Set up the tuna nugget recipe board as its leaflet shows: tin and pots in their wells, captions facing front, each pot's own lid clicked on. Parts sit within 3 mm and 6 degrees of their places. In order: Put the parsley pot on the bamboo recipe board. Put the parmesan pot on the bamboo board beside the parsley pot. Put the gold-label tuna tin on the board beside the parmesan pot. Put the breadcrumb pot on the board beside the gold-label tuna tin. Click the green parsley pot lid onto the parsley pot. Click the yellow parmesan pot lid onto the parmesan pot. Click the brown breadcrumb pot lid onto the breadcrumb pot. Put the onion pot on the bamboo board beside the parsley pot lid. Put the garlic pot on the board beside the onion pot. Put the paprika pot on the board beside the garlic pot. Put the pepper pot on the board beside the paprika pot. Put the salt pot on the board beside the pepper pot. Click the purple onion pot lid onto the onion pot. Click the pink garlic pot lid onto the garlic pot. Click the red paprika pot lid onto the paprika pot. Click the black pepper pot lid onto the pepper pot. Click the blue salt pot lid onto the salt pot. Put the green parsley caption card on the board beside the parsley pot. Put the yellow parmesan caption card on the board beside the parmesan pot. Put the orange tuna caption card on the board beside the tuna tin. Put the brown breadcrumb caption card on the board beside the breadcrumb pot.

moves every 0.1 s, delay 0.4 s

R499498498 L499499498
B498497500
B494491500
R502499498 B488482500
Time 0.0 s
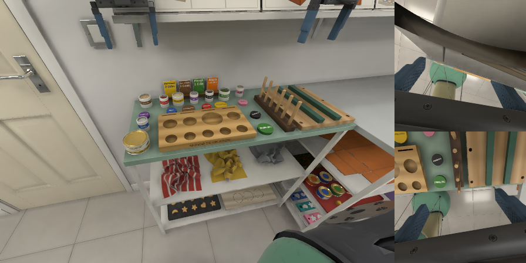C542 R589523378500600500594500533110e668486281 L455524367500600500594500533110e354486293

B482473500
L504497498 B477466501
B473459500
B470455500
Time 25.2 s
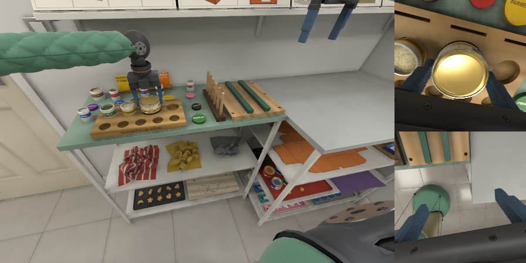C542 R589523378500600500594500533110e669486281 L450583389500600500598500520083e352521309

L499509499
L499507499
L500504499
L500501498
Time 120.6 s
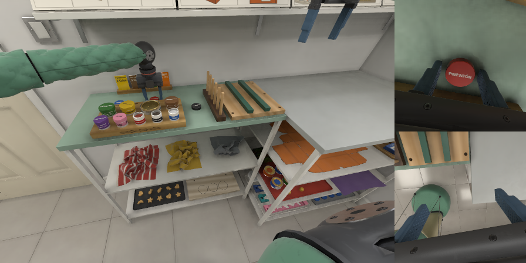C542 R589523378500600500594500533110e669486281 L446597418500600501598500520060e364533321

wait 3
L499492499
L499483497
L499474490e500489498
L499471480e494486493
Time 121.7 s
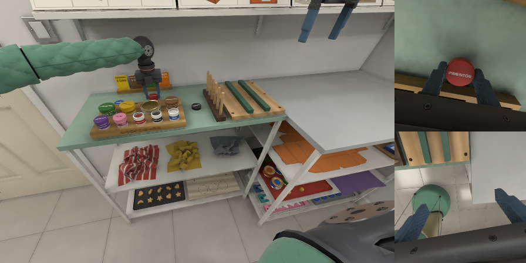C542 R589523377500600500594500533110e669486280 L445591416500600501598500520045e363530319

L499492447e480496480
L499495448e481499481
L499498449e481501481
L499500453e484500483
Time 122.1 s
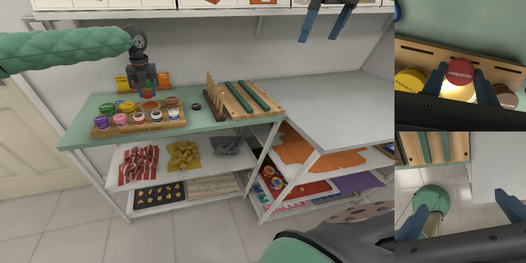C542 R589523378500600500594500533110e669486281 L444580396500600502598500520045e350522308

L499502466
L500502478
L500501490
hold
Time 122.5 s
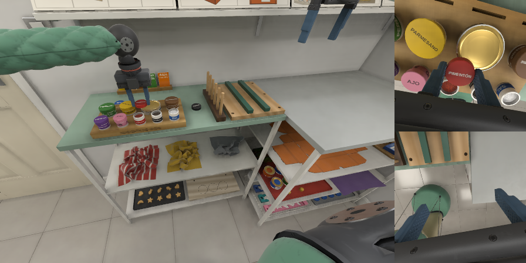C542 R589523378500600500594500533110e669486281 L444579374500600501598500520045e341521298

hold
L500499498
hold
L499501498
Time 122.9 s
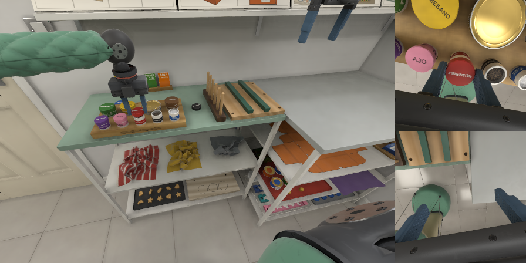C542 R589523378500600500594500533110e669486281 L444580367500600501598500520045e339521296

L499504498
L500507499
L500508499
L499509499
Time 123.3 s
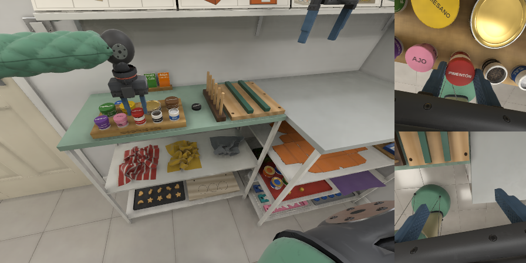C542 R589523378500600500594500533110e669486281 L444580366500600501598500520045e339521296

L499511498
L499513499499500499500
L499516500
hold
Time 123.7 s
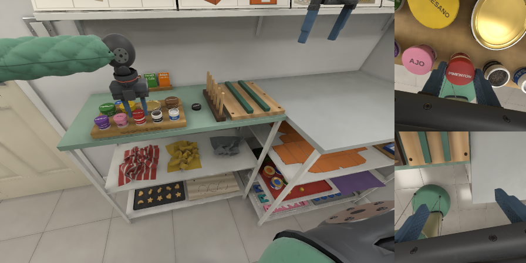C542 R589523378500600500594500533110e669486281 L444583366500600501598500520045e339523296

hold
hold
L499502498
L499499498500500500510
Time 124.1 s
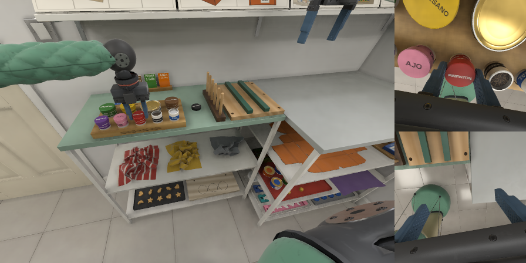C542 R589523378500600500594500533110e669486282 L444586367500600500598500520046e339525297

L500499498500500500509
hold
L500498498
Le503498503
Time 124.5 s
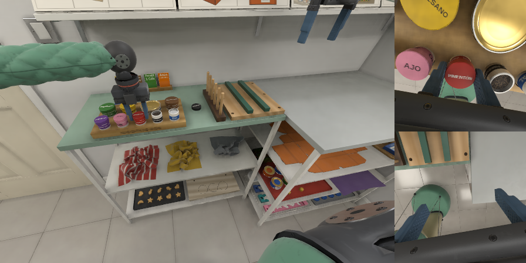C542 R589523378500600500594500533110e669486282 L444586367500600500598500520045e339525297

L499498499
hold
hold
hold
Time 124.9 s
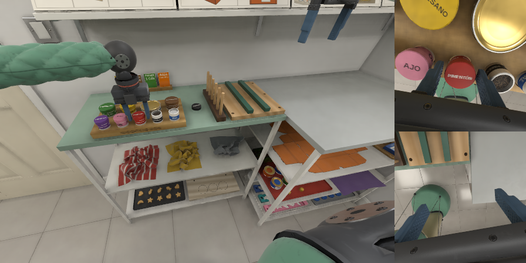C542 R589523378500600500594500533110e669486281 L444586366500600500598500520055e339524296

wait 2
L500492499
L500483499
L504473501
L509466504
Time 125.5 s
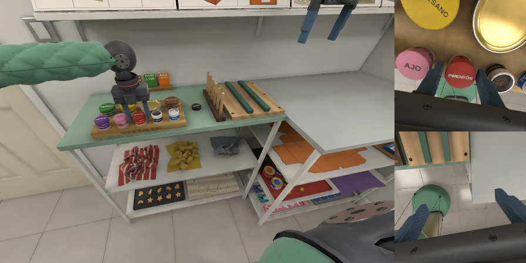C542 R589523378500600500594500533110e669486281 L444586366500600500598500520054e339524296

L520463509e521481516
L530465515e530480524
L536473519e535485529
L539480522500500500506
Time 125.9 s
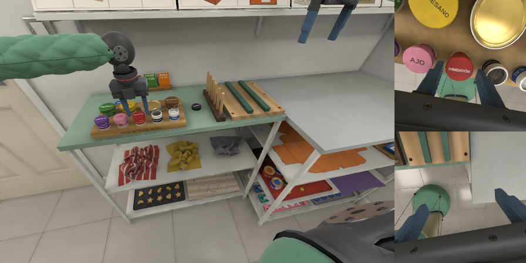C542 R589523378500600500594500533110e669486281 L445577367500600500598500520054e341520297

L542487524
L542494524
L542501525e544501532
L541508526e544503530
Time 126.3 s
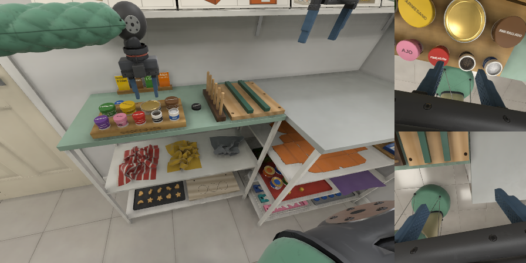C542 R589523378500600500594500533110e669486281 L459564375500600500598500520054e355511308

L538516526
L535523525
L531530524
L525534520e531521521
